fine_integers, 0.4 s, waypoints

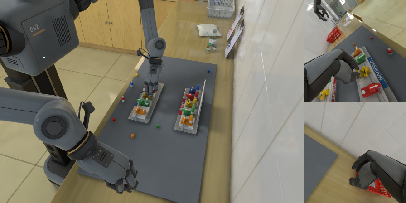R 611 -352 251, 1 1 -100, 100 3 1, 28, tips 17 24 123, 25 68 125, 6 69 124, -13 40 67. L 461 168 77, 1 0 -100, -23 97 -1, 5, tips 17 -37 123, 24 -58 124, 6 -58 124, -14 -42 56. Base. Camera 786 -546 755, -29 66 -69, 92 40 0
61112,-35204,25053,21845,22560,164,2758,1665,2447,12327,2546,6839,12506,560,6871,12447,-1310,4018,6652,46115,16788,7689,-3633,31068,-57,493,1742,-3666,12313,2450,-5791,12386,560,-5826,12397,-1352,-4234,5625,0,0,0

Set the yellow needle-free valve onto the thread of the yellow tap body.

61114,-35189,25064,21847,22565,168,2771,1660,2445,12323,2537,6846,12504,560,6877,12444,-1327,3983,6631,46290,16937,7663,9508,29990,16,0,2097,-6305,11131,2360,-4612,11916,560,-4511,11729,-1328,-4160,5693,-5,0,1
